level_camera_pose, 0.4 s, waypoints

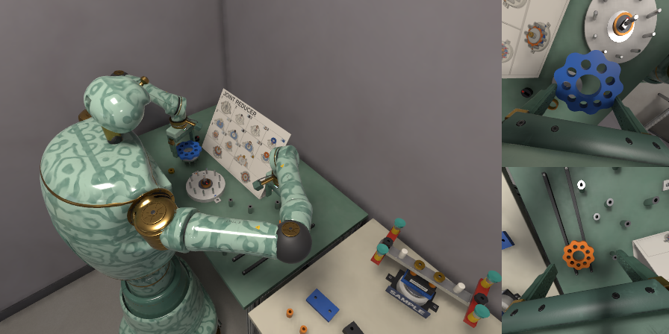R 94 839 658, 0 100 0, -59 0 81, 110. L -284 875 991, 0 100 1, -53 1 -85, 99. Base. Camera 1002, 0 71 71, 100 0 0
R524710415500600500441500581110 L429719498500600501447501415099 B500500500

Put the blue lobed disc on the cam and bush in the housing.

L445718475500600501451500413089
